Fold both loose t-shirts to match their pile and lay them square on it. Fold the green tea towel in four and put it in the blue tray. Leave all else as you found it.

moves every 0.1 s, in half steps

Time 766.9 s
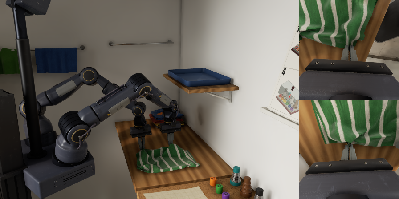C516 R523667613503600501402503478003e482567558 L483669605504600501404505473004e415567613

R494516503500500502500 L495530506498502504500
R494514503500500502500 L496528504500502504500
R496512504500500504500 L494528503500502504500
R496510502 L496524502500502504500
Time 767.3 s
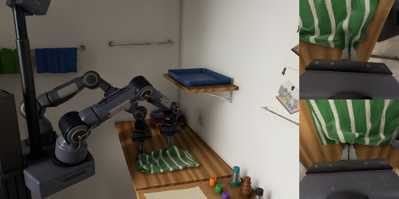C516 R523671613500600500402500478003e483570558 L482676606502600500403502474004e417572614

R496506500 L496518500
R496502500
L496500500500500500500
L498498500
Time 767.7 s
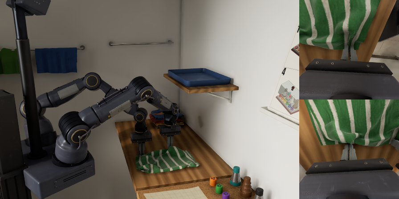C516 R522672613500600500402500478003e483571559 L482678606500600500403500474004e418574614

R498498500
hold
hold
L498500500
hold
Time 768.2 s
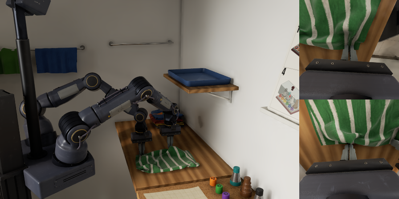C516 R523672613500600500402500478003e483571559 L482678606500600500403500474004e418575614

L496500500500500500510
L496498500500500500504
L498496500500500500509
L496498500
L492500499500500500512
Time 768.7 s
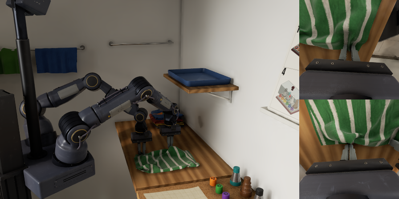C516 R523672613500600500402500478003e483571559 L482678606500600500403500474014e418575614

L490500499
L488500499500500500507
L488502497
L490502497500500500506
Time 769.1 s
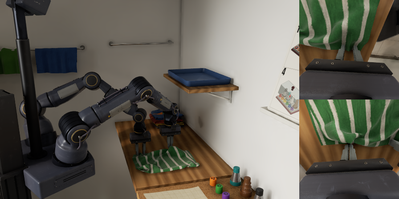C516 R523672613500600500402500478003e483571559 L480678606500600500403500474026e417573614

L490500497
L490500499500500500507
L488500499
L490500499500500500507
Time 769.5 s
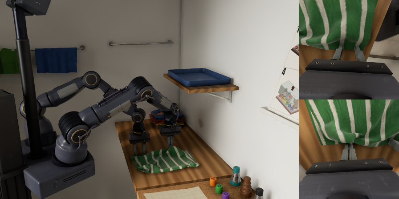C516 R523672613500600500402500478003e483571559 L479678605500600500403500474039e417572614

L490500497
L490500497500500500506
L488500497
L488500499
